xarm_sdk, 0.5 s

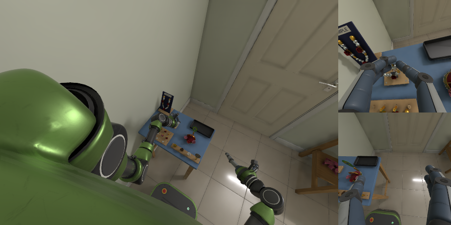R 465 -189 275, 76 11 -64, 14 -99 0, 126, tips 0 -75 146, 12 74 147, -12 74 147. L 593 292 138, 78 11 -61, -13 -93 -34, 3, tips 0 11 146, 12 -4 146, -12 -13 147. Base. Head 32 56. Camera 92 39 1024, 47 30 -83, 54 -84 0
right.set_servo_cartesian([465.2, -189.2, 275.2, 180.0, -50.0, 8.3])
right.set_gripper_position(850)
right.move_thumb(0.0, -74.9, 145.6)
right.move_index(11.5, 73.7, 146.7)
right.move_middle(-11.5, 73.7, 146.7)
left.set_servo_cartesian([593.1, 292.1, 138.0, -151.0, -45.7, -29.5])
left.set_gripper_position(18)
left.move_thumb(0.0, 10.9, 145.6)
left.move_index(11.5, -4.4, 146.2)
left.move_middle(-11.5, -13.3, 147.4)
base.move(0.0, 0.0, 0.0)
head.move(32.5, 55.7)

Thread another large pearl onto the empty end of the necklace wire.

right.set_servo_cartesian([465.2, -189.0, 275.2, 179.9, -50.0, 8.3])
right.move_index(11.5, 73.6, 146.8)
right.move_middle(-11.5, 73.6, 146.8)
left.set_servo_cartesian([593.8, 292.2, 98.0, -150.9, -45.7, -29.5])
left.set_gripper_position(1)
left.move_thumb(0.0, 9.3, 144.2)
left.move_index(11.5, -4.9, 146.2)
left.move_middle(-11.5, -10.2, 145.6)
base.move(0.0, -0.2, 0.0)
head.move(32.4, 55.7)
